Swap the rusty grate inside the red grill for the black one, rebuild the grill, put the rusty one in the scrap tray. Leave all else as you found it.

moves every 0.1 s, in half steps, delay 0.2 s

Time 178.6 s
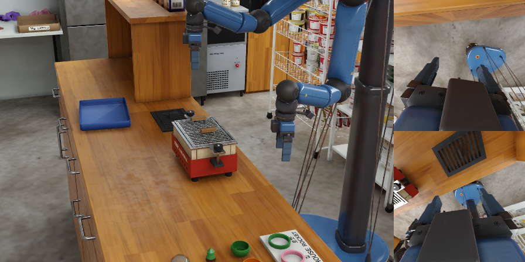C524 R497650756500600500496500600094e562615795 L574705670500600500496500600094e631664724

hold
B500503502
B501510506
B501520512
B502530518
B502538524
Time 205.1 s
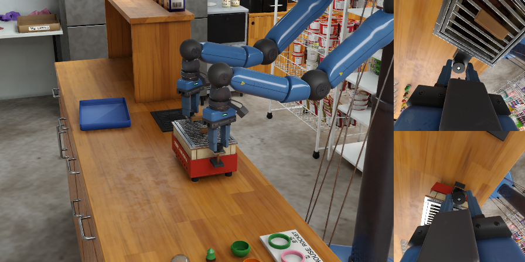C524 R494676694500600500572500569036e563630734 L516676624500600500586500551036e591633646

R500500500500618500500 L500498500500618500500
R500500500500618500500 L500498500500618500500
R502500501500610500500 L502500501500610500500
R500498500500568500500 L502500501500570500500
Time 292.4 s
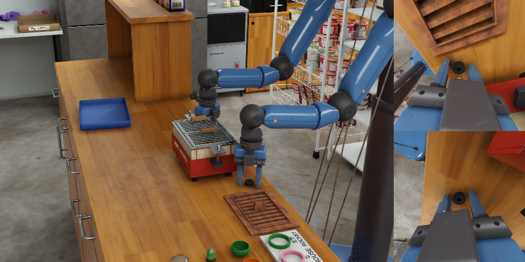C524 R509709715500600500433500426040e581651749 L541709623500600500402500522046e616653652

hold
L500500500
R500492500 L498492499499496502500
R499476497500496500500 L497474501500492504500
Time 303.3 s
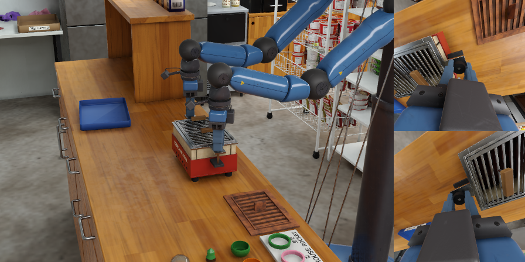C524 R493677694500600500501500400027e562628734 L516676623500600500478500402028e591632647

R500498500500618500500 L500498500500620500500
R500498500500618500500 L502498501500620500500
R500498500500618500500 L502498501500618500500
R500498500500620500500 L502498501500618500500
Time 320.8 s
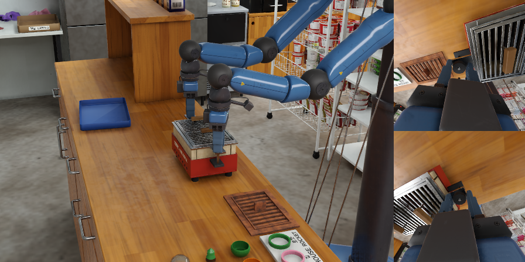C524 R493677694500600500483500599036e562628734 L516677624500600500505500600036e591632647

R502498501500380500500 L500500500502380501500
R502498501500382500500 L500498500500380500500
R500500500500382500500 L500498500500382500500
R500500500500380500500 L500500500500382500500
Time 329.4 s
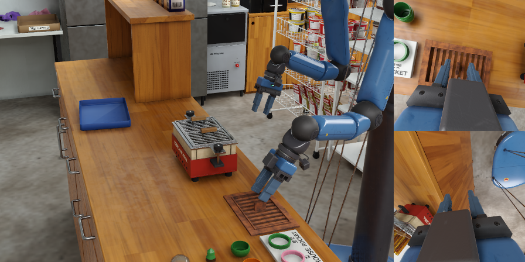C524 R561692736470594484590534527042e646661781 L543696585446583483470500595042e634659647

L500534500
L500520500
L500506500
hold
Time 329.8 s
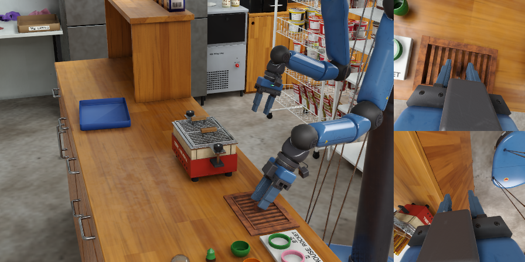C524 R561692736470594484590534527042e646661781 L543703584446583483470500595031e635659647

hold
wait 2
L500500500501500498470
hold
hold
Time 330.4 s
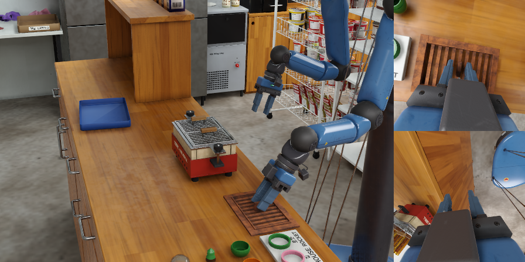C524 R561692736470594484590534527042e646661781 L543704584446583483470500595030e635659647

hold
hold
hold
L500490500
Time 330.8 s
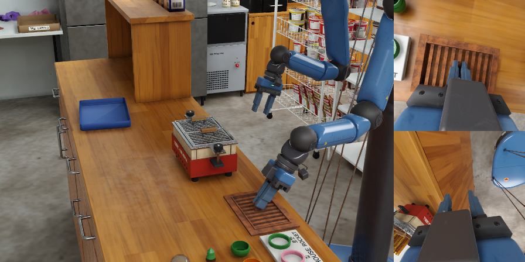C524 R561692736470594484590534527042e646661781 L543704585447583483470500595009e634659647

L499476502499498502500
L492452505499496502500
L483428509499494502500
L477406515499492502500
L473396519499492502500
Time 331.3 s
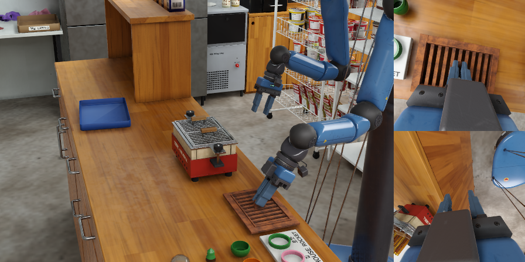C524 R560692736470594484590533527042e646661781 L543701585447583483468500595009e634659647

L470396519499490502500
L470398519499490502500
L463400522499490502500
L453406528499490502500
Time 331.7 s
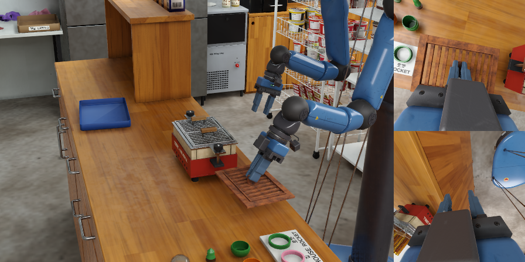C524 R561692736470594484590534527042e646661781 L537681588449583479462500592009e628657646

L442422535499490502500
L431444545499488502500
L423464552501488503500
L417480553501490503500
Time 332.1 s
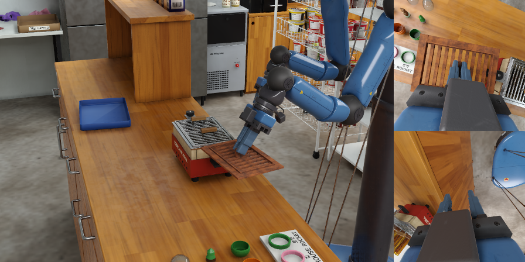C524 R561692736470594484590534527042e646661781 L525662595452584474453501588009e614650645

L417488553499492502500
L416490555499492502500
L420490552499492502500
L425490548499492502500
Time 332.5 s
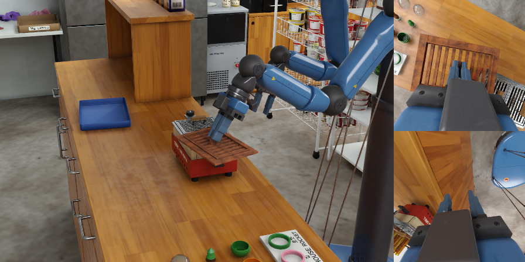C524 R560692736470594484590534527042e646661781 L509660605453583470446500584009e604645648

L439490540499492502500
L459490529
L479490516501498503500
L494490506
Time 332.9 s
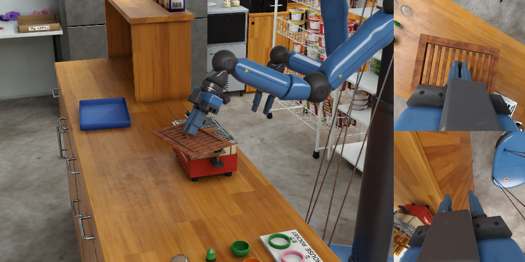C524 R560692736470594484590534527042e646661781 L491660616456583466440500580009e591634653

L502490501499500502500
hold
hold
hold
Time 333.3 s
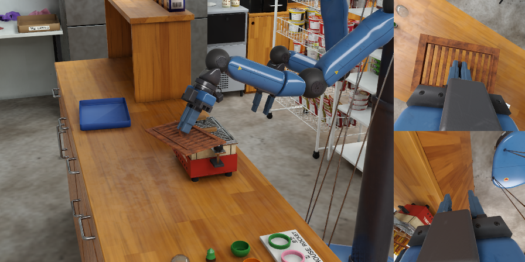C524 R560692736470594484590534527042e646661781 L488660617455583466440500580009e590633653

hold
hold
L505490503
L507490504
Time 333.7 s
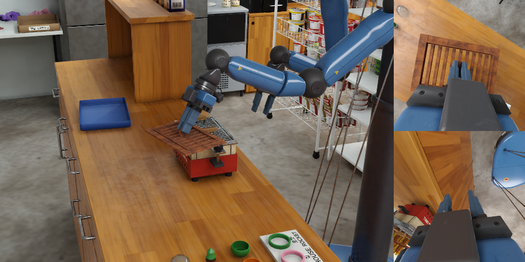C524 R560692736470594484590533527042e646661781 L488660617455583466440500580009e590633653

hold
hold
hold
B501498498
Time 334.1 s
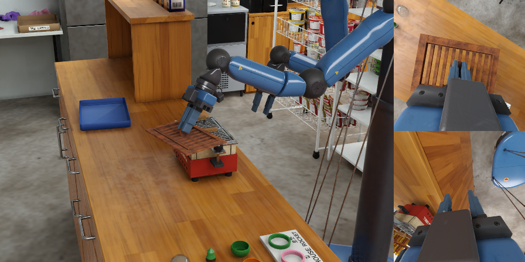C524 R560692736470594484590534527042e646661781 L489660617455583466440500580009e590634653

B504493494
B509486489
B515478483
B519470477
B523464472
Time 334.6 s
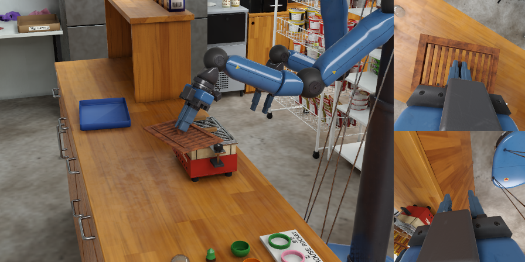C524 R559691739469594485591534526042e644661783 L485659621454583467441499581009e587634657

B526459468
B529455465
B530451462
B531449460
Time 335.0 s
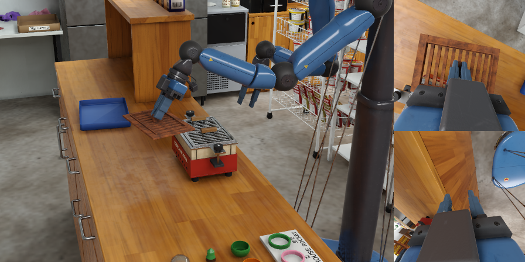C524 R544692764468594488593533517042e633661801 L459660654452583472450500586009e562634681

B532448459
B533448459
B533448459
B531450461
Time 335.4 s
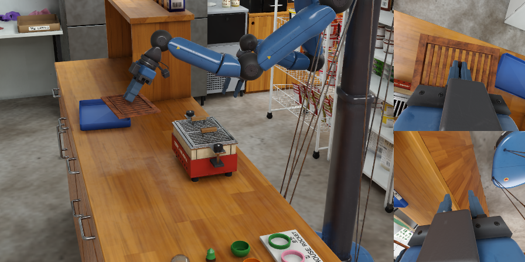C524 R532692791467594491594534507042e625661816 L436660691449583477459500591009e543634704

B529453464
B526458467
B523463470
B520470475
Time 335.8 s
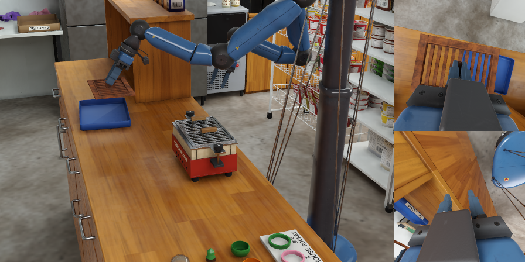C524 R521692824467594495594533496042e617661837 L413660736447583483470500595009e522633735

B516476481
B511483487
B506490492
hold
